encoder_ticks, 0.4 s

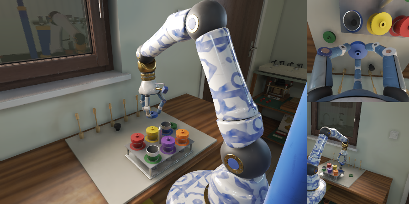R joints 1 22 -7 97 1 69 -73, 485 -54 137, -13 -1 -99, 42 90 -6, 43, tips 0 -29 146, 25 15 145, -26 15 146. Torso joints 430. Base. Camera -76 410 522, 69 -59 -42, -65 -76 0
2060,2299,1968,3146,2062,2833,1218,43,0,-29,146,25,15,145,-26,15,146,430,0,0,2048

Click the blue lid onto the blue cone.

2076,2245,1960,3214,2038,2870,1186,28,0,-5,135,-6,-2,127,6,-3,128,430,0,0,2048
